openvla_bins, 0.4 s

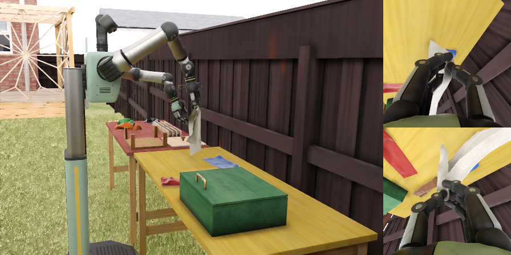R 26 -131 2151, 21 96 17, 20 -21 96, 0, tips 0 -8 146, 23 -1 145, 0 9 149, -23 0 145. L -45 -46 2429, 44 89 12, 76 -43 49, 0, tips 0 8 146, 23 2 145, 0 -9 149, -23 4 145. Base. Camera 634, 1 -98 -18

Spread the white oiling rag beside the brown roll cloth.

133 152 119 124 106 117 0 128 128 128 128 128 128 128 128 128 128 128 128 136 120 129 142 150 142 1 128 128 128 128 128 128 128 128 128 128 128 128 128 128 128
